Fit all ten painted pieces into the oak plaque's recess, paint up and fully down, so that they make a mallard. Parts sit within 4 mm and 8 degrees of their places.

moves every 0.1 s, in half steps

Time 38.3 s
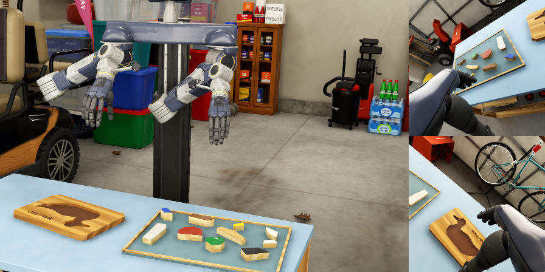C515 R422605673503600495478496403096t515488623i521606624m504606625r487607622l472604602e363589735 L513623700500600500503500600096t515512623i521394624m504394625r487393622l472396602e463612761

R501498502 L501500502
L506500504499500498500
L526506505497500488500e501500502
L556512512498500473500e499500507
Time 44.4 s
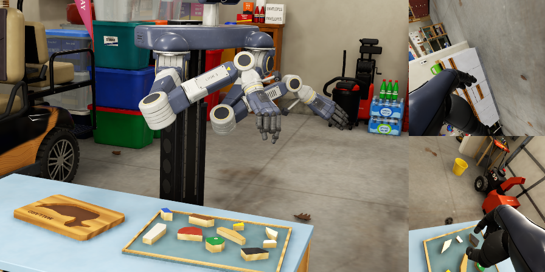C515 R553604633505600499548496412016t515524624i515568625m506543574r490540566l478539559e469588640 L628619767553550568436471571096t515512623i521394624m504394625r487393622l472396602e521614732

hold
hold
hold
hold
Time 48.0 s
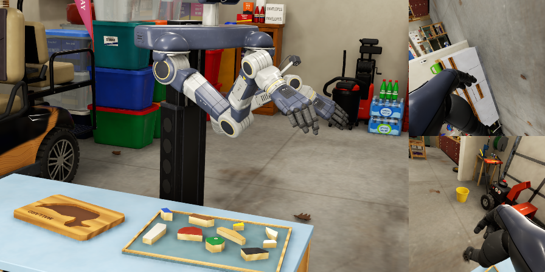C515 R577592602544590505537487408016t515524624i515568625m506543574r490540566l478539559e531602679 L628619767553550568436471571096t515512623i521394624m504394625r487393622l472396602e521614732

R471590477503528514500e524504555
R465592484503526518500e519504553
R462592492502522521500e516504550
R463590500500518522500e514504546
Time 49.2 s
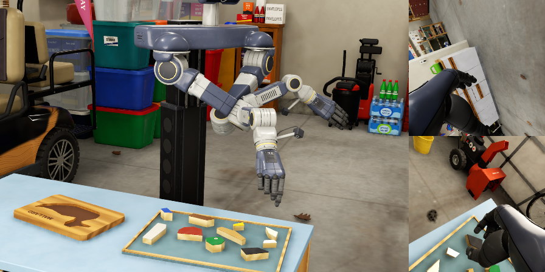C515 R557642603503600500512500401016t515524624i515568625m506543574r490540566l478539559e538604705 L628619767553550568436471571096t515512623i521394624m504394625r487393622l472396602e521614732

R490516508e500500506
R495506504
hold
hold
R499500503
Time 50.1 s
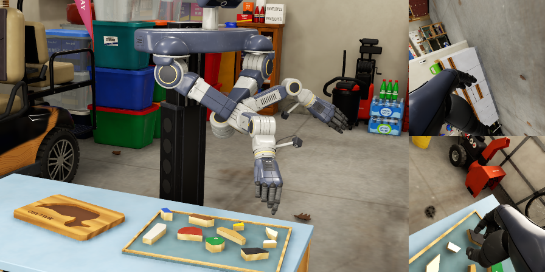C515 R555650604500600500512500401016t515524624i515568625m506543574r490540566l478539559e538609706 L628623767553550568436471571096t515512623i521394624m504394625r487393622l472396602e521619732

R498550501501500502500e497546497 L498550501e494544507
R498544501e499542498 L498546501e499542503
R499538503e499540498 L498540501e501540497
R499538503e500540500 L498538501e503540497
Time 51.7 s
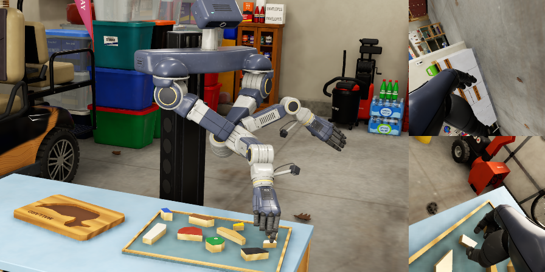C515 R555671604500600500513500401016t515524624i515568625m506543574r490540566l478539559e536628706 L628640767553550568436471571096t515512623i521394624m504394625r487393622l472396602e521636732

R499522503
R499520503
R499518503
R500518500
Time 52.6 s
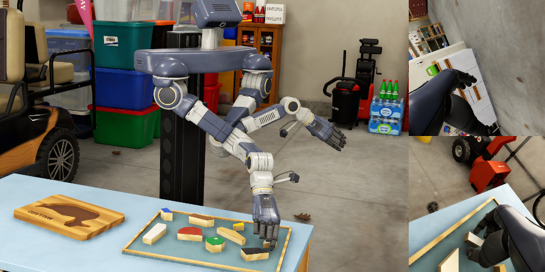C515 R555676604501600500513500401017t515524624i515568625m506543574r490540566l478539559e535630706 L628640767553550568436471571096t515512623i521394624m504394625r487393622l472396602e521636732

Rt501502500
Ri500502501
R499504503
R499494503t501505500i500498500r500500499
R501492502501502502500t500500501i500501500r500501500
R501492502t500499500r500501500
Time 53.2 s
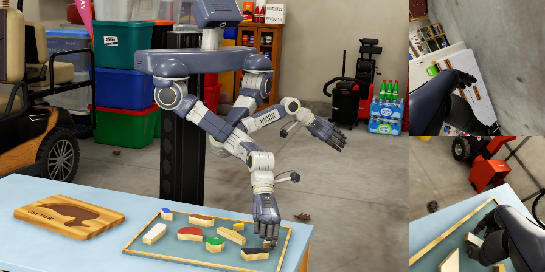C515 R556675604500600501512501401015t515526625i515568625m506543574r490540566l478539559e535630706 L629640767553550568436471571096t515512623i521394624m504394625r487393622l472396602e521636731

R499494503498500501500r500500501
hold
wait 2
Rr500500499
R497500499
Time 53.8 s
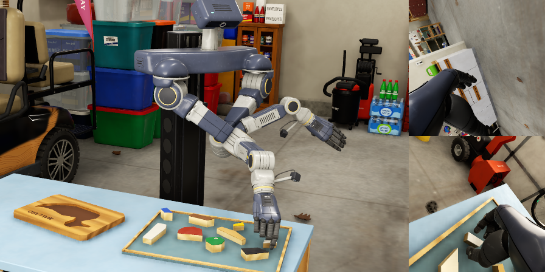C515 R556675605499600500512500401016t515525624i515569625m506543574r490540567l478539560e535630706 L629640767553550568436471571096t515512623i521394624m504394625r487393622l472396602e521636732

hold
hold
Rt500501500i500499500
Rt500504500i500495500
hold
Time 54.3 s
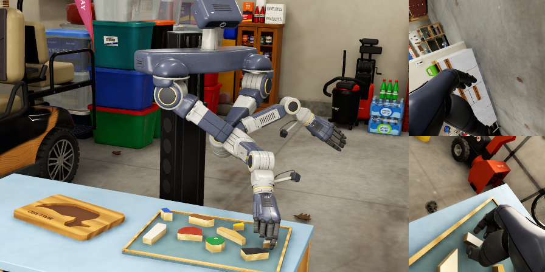C515 R555675604499600500512500401013t515527624i516567626m506543574r490540566l478539560e535630706 L628640767553550568436471571096t515512623i521394624m504394625r487393622l472396602e521636732

Rt500504500i500495500
Rt500504500i500495500
Ri500495500
Rt500503500i500495500
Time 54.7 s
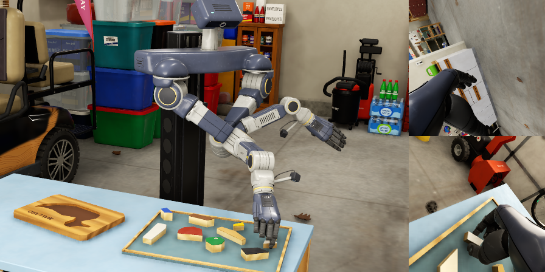C515 R555675604500600500512500401006t515531624i516561626m506543574r490540566l478539560e535630706 L628640767553550568436471571096t515512623i521394624m504394625r487393622l472396602e521636732

Rt499504500i500495500
Ri500498500
Rt500503499i501495498
Rt501508497i502491496m500500497r500500498l501500498
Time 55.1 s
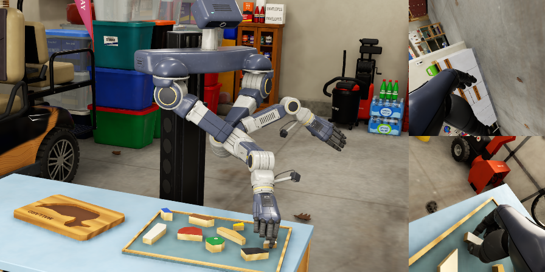C515 R555675604500600500512500401004t515532625i516559626m506543574r490540566l478539560e535630706 L628640767553550568436471571096t515512623i521394624m504394625r487393622l472396602e521636732

Rt501512496i502487495r500500497
Rt502513496m500500497r500500497l501500497e504492499
Rm500500497r500500497e511484500
Rm500500497r500500497l501500498e516476502
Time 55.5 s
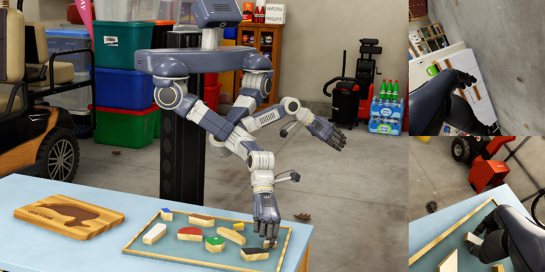C515 R555675604500600500512500401003t515533624i516558625m506544571r490540563l479539557e536628706 L628640767553550568436471571096t515512623i521394624m504394625r487393622l472396602e521636732

Rm500500497r500500497l500500498e518472501
R501492502e515474500
R499480503m500500497r500500497l500500498e513478499
R492468501500504500500
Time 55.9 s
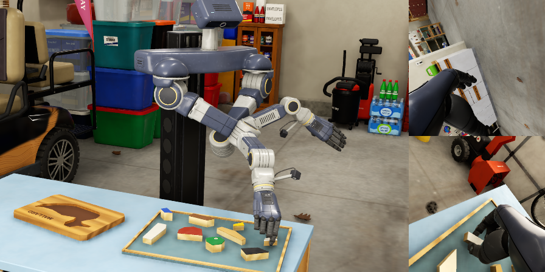C515 R555672604500600500512500401003t515533624i516558625m506544567r490540559l479540554e539623707 L629640767553550568436471571096t515512623i521394624m504394625r487393622l472396602e521636732

R482460503500512500500m500500497r500501497l500501498
R466460507500524500500
R447464513500538500500m500500497l500501498
R425470517500554500500
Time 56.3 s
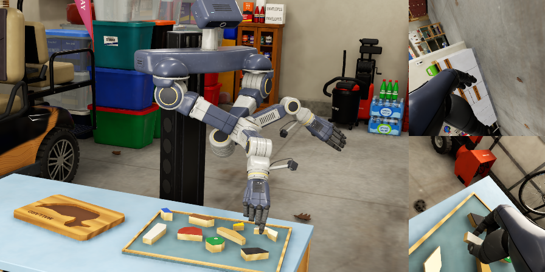C515 R546664606500600500489500401003t515533624i516558625m506544564r490541557l478541552e541621709 L629640767553550568436471571096t515512623i521394624m504394625r487393622l472396602e521636732

R403482522500570500500m500501498r499501499l500501499
R391492523500580500500e499502503
R386498522500584500500e500498489
R384498523501584502500r500502500e499500477
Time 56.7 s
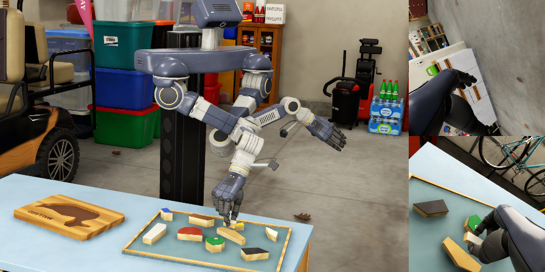C515 R523663611500600500435500424004t515533624i516558625m506545563r490541556l478541551e540621711 L628640767553550568436471571096t515512623i521394624m504394625r487393622l472396602e521636732

R385500525501584502500e498500464
R385500525500584500500e498496453
R385500525502584499500e498494441
R385500525503584501500e493492429
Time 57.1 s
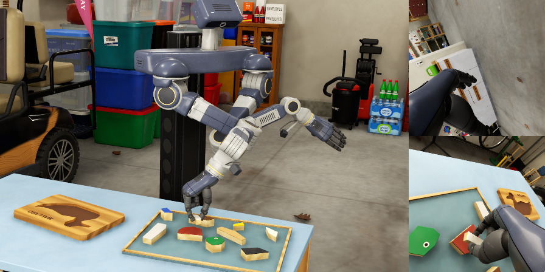C515 R498663616501600500403500477004t515533624i516558625m506545563r490543556l478542551e540620702 L629640767553550568436471571096t515512623i521394624m504394625r487393622l472396602e521636732

R386500522501584502500e488490421
R386500522500582500500e480488413
R385500525500582500500e470488404
R388500526500582500500e461482399
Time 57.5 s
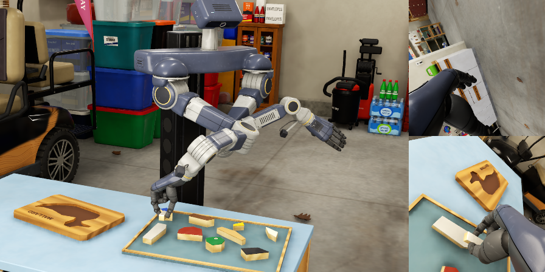C515 R476663620500600499405500532004t515533624i516558625m506545563r490543556l478542551e536618683 L628640767553550568436471571096t515512623i521394624m504394625r487393622l472396602e521636732

R389500525500582500500
R387498524500582500500
R387498524500582500500
R387500524500582500500e403476399
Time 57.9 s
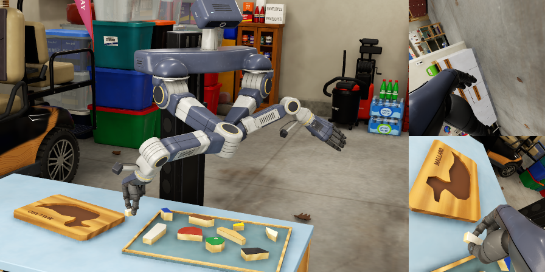C515 R449663626500600500449500586004t515533624i516558625m506545563r490543556l478542551e522615660 L628640767553550568436471571096t515512623i521394624m504394625r487393622l472396602e521636732

R388500526500582500500e389460402
R388502526500582500500e374454413
R388512526500582500500e356450427
R394520526500576500500e354460449
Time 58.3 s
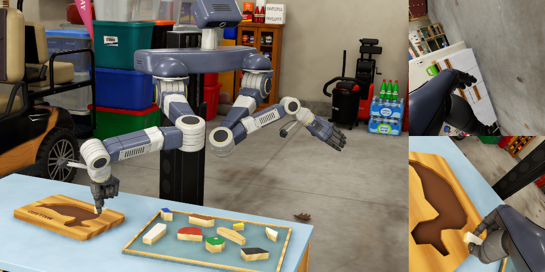C515 R424665631500600501509499600004t515533624i516558625m506545563r490543556l478542551e494605641 L628640767553550568436471571096t515512623i521394624m504394625r487393622l472396602e521636732

R409524521499566503500e368482473
R432524519499552503500
R455522512498534501500
R473516509498520501500
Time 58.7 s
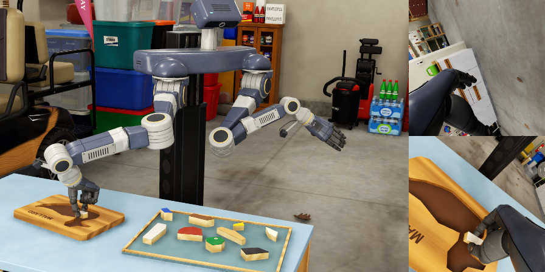C515 R410670634500600500542500591004t515533624i516558625m506545563r490543556l478542551e470603638 L628640767553550568436471571096t515512623i521394624m504394625r487393622l472396602e521636732

hold
Ri502490497r500500499
hold
R499498503500500500500
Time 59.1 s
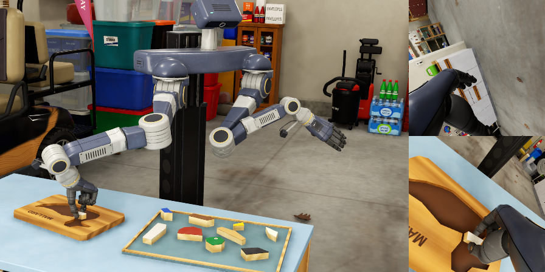C515 R410671634499600500544500590003t515533624i516559625m506545563r490543556l478542551e468604638 L628640767553550568436471571096t515512623i521394624m504394625r487393622l472396602e521636732

hold
hold
hold
hold
R503498503
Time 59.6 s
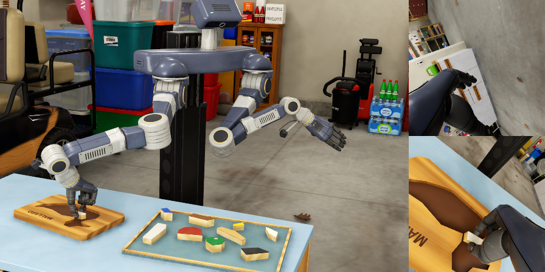C515 R410671634500600500544500590003t515534624i516559625m506545563r490543556l478542551e468604638 L628640767553550568436471571096t515512623i521394624m504394625r487393622l472396602e521636732

hold
hold
hold
R500500506500504500500
R502504506500508500500t503511497i501488496
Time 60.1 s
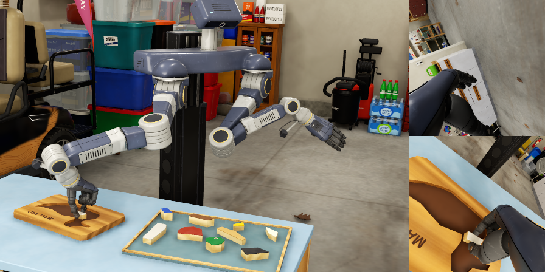C515 R410671634499600500545500589003t515534624i516559625m506545563r490543556l478542551e468604638 L628640767553550568436471571096t515512623i521394624m504394625r487393622l472396602e521636732

R502508506
R501508502
R498508501499502498500
R497506499
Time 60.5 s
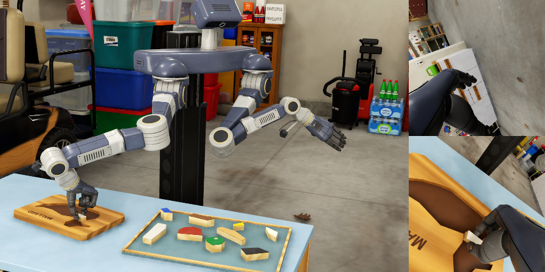C515 R410673634500600500548499588003t517533624i516558625m506545563r490543556l478542551e467605638 L628640767553550568436471571096t515512623i521394624m504394625r487393622l472396602e521636732

R497506499
R500506500
Rt500511496
R501500502
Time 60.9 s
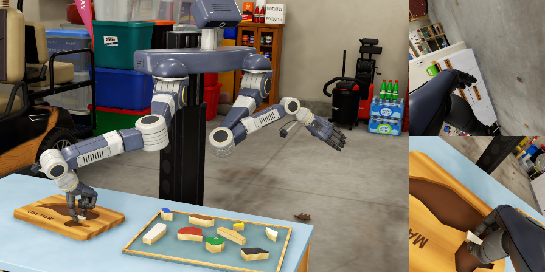C515 R410674634500600500548500588003t517533624i516558625m506545563r490543556l478542551e466605638 L628640767553550568436471571096t515512623i521394624m504394625r487393622l472396602e521636732

hold
hold
Rt500509498i502491497
R501498502t500503499i501497499
Rt500499500i500501500
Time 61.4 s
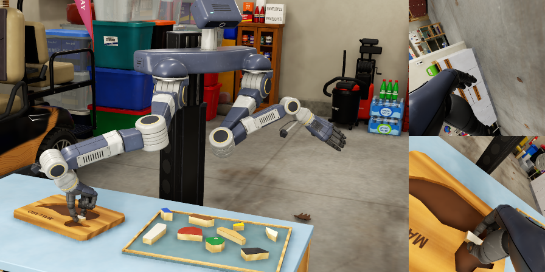C515 R410674634500600500548500588004t517533624i516559625m506545563r490543556l478542551e466605638 L628640767553550568436471571096t515512623i521394624m504394625r487393622l472396602e521636732

R501496502t500498500i499502500
R501490502t500497500i499503500
R503482501t500496500i499504500
R512472497501494502500t499488500i499513500m500499505r500498504l500500503
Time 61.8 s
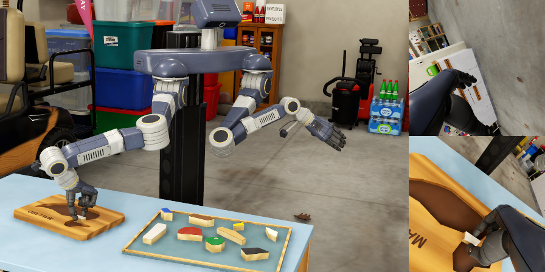C515 R410672634500600500548500588010t517529624i515563626m506545563r490543556l478542551e466604638 L628640767553550568436471571096t515512623i521394624m504394625r487393622l472396602e521636732

R526466494500486500500t499490500i500512500m500499504r500499504l500499503e539484495
R548462485500478500500t499493500m500499508r500498507l501498506e560474493
R567462479500468500500m500500506e583464497
R590468472500456500500t499499500i500501500m500500506r500500504l500500503e606472507
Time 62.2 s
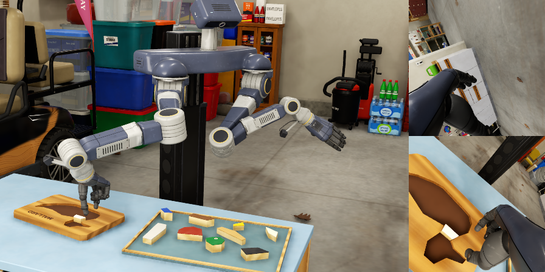C515 R422664629500600500529500596024t516520624i515574625m506544571r490540563l479539557e479599637 L628640767553550568436471571096t515512623i521394624m504394625r487393622l472396602e521636732

R606474470500448500500r500500502l500500502e623486522
R614484473500444500500m500500502r500500502l500500502e626494535
R614492478500444500500e618502547
R614498482500444500500r500500502e609504555
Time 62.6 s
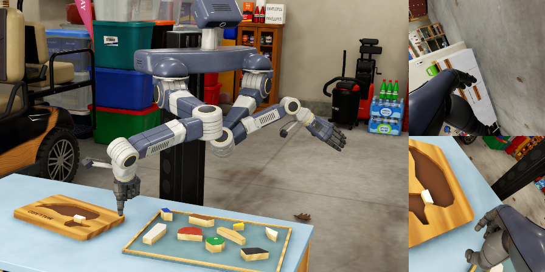C515 R447661623500600500486500599024t515519624i515574625m506544574r490541565l478540559e507597644 L628640767553550568436471571096t515512623i521394624m504394625r487393622l472396602e521636732

R615498486500444500500e602504565
R615498490500444500500e594502572
R614498495500446500500e583504577
R617498500500446500500e574504582
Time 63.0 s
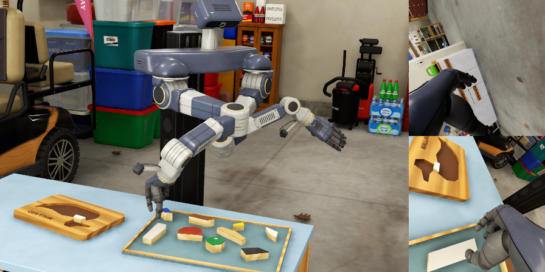C515 R473661621500600500447500585024t515519624i515574625m506544574r490541566l478540559e528598661 L628640767553550568436471571096t515512623i521394624m504394625r487393622l472396602e521636732

R614498506500444500500e568498589
R613498508500444500500e557500589
R615498512500444500500e549500588
R615500518500444500500e540500589
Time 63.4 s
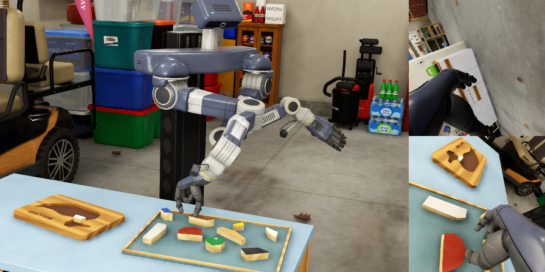C515 R498661623499600500416500554024t515519624i515574625m506544574r490541566l478540559e541598681 L628640767553550568436471571096t515512623i521394624m504394625r487393622l472396602e521637732

R615500523500444500500e531504589
R614502527500444500500e523506590
R611506529501446497500e515512585
R597514528501452497500
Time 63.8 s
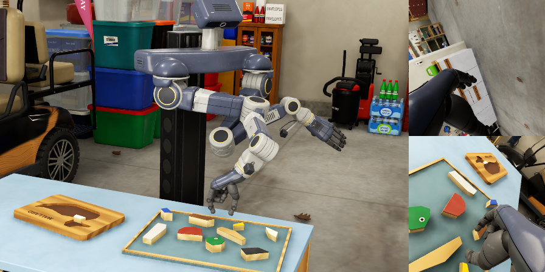C515 R523662629500600500401500516024t515519624i515574625m506544574r490541566l478540559e547599701 L629640767553550568436471571096t515512623i521394624m504394625r487393622l472396602e521636732

R579524524500462500500
R556526521500472500500
R534520514499482498500
R516510507499492498500
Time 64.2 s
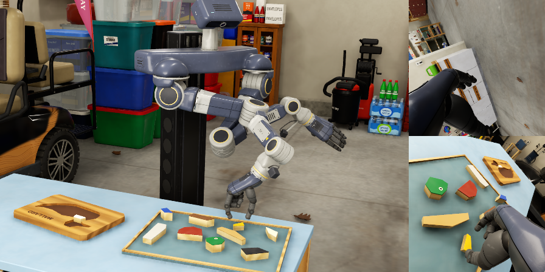C515 R534667632500600500400500496024t515519624i515574625m506544574r490541566l478540559e547603710 L629640767553550568436471571096t515512623i521394624m504394625r487393622l472396602e521636732

hold
R498500501
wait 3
R496498501
R496498500
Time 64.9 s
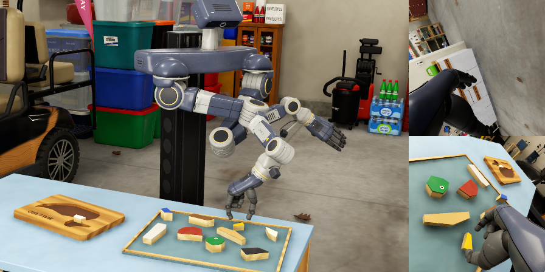C515 R534668632500600500400500497024t515519624i515574625m506544574r490541566l478540559e547603710 L629640767553550568436471571096t515512623i521394624m504394625r487393622l472396602e521636732

hold
hold
hold
R496510501
R497520503
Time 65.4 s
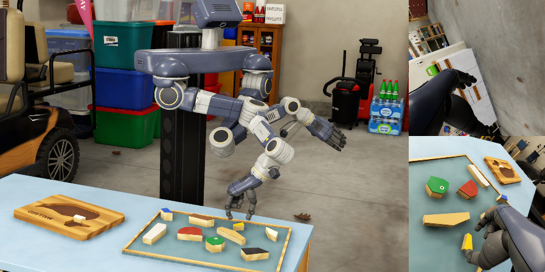C515 R534668632500600500400500497024t515519624i515574625m506544574r490541566l478540559e547604710 L629640767553550568436471571096t515512623i521394624m504394625r487393622l472396602e521636732

R499526503500498500500e499506496
R500526500
R498518501500500500500
R496510501
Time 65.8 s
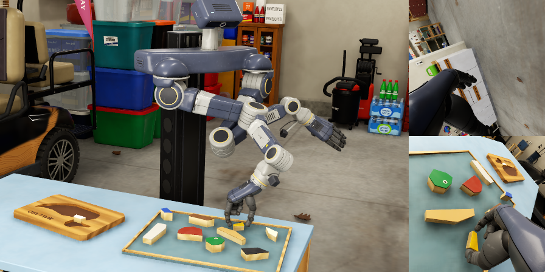C515 R534674632500600500400500496024t515519624i515574625m506544574r490541566l478540559e546606709 L629640767553550568436471571096t515512623i521394624m504394625r487393622l472396602e521636732

R499504503
hold
hold
hold
Rt500504501i500495500
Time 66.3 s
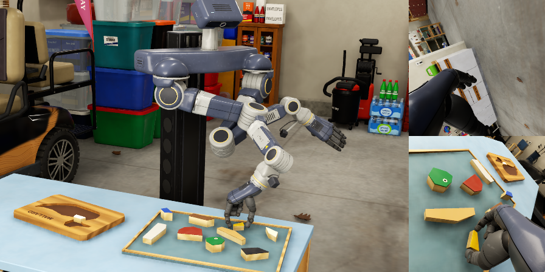C515 R534674633500600500400500496024t515519624i515574625m506544574r490541566l478540559e546606709 L629640767553550568436471571096t515512623i521394624m504394625r487393622l472396602e521636732

hold
Rt500504500i500495500
Rt500506500i500495500
Rt500503499i500497499
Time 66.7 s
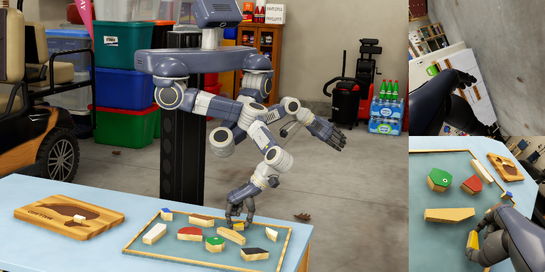C515 R534674633500600500400500496018t515523625i515570626m506544574r490541566l478540559e546606709 L629640767553550568436471571096t515512623i521394624m504394625r487393622l472396602e521636732

Rt501507498i501493498m500500499r500500498l501500499
Rt501512497i502488497m500500497r500500497l501500497
Rt501513497i502487497
R498492501i501488497m500500497r500500497
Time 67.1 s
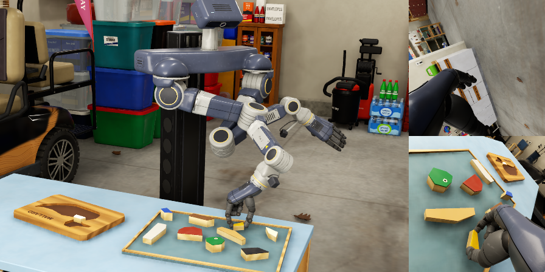C515 R534674633500600500400500496016t515524624i516568625m506544572r490541564l479540557e546606709 L629640767553550568436471571096t515512623i521394624m504394625r487393622l472396602e521636732

R498478501m500500497r500500497l500500498
R491468499500496500500m500500497l500500498
R479462496500488500500m500500497r500500497l500501498
R461460488500478500500
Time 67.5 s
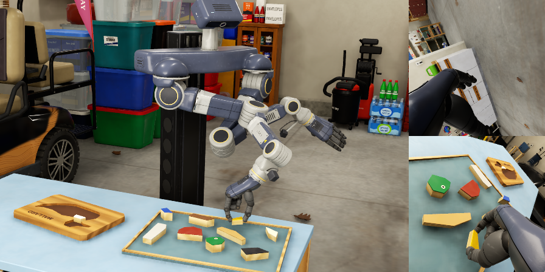C515 R532668632500600500400500492016t515524624i515568625m507544568r490540561l479540555e547604711 L629640767553550568436471571096t515512623i521394624m504394625r487393622l472396602e521636732

R439464483500466500500m500500497r500501497l500501498e503486523
R416474480500452500500e502488525
R395484475500438500500e500494522
R389492476500436500500m500501498r500501498l500501498e501488504
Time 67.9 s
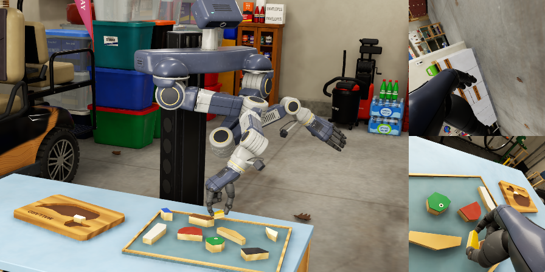C515 R515663627501600501409501458016t515524624i515568625m507544565r490541558l478541553e547602716 L629640767553550568436471571096t515512623i521394624m504394625r487393622l472396602e521637732

R399496480498442501500e508452482
R409498483498448501500e510412451
R422500488498456501500m500501499r499501499e502404430
R435500494498464501500e494422431 Le501498497
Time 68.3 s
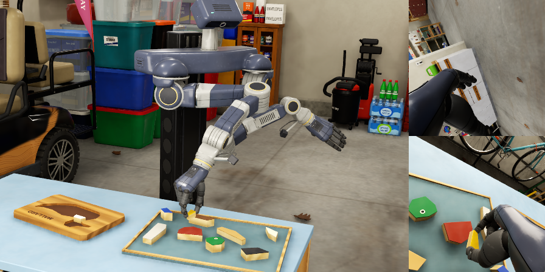C515 R495662623501600501433501426017t515524624i515568625m507545563r490542556l478542551e548586707 L629640767553550568436471571096t515512623i521394624m504394625r487393622l472396602e521637732

R444500495498468501500
R445498496498470501500
R441500498501470502500
R429500494500462500500
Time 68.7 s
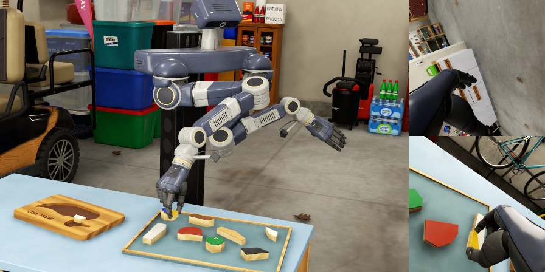C515 R483662622500600501451501413017t515524624i515568625m507546563r490543556l478542551e546584694 L628640767553550568436471571096t515512623i521394624m504394625r487393622l472396602e521636732

R415500493499450498500
R406498492497442499500
R396498494497438499500e405588360
R389498497500434500500e371568351
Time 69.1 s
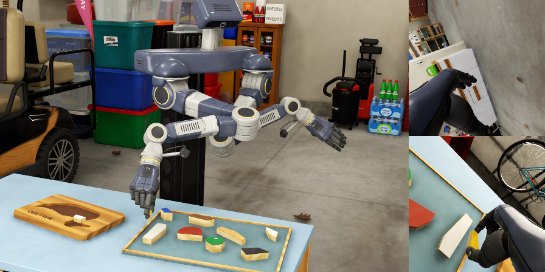C515 R466662621500600501484501401017t515524624i515568625m507546563r490543556l478542551e534606670 L629640767553550568436471571096t515512623i521394624m504394625r487393622l472396602e521636732

R384500501500432500500e342558365
R382500507499432498500e324548390
R380500512499430498500e316536419
R381502516499430498500e319520446
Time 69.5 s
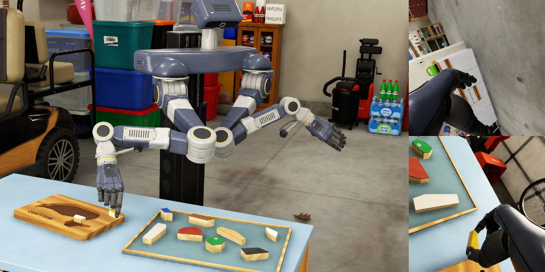C515 R437662621499600500541500409017t515524624i515568625m507546563r490543556l478542551e497616646 L628640767553550568436471571096t515512623i521394624m504394625r487393622l472396602e521636732

R395512517501440497500e346494465
R412522516499452498500e379474478
R438520512498466501500e417470486
R463516509498478501500e450478494
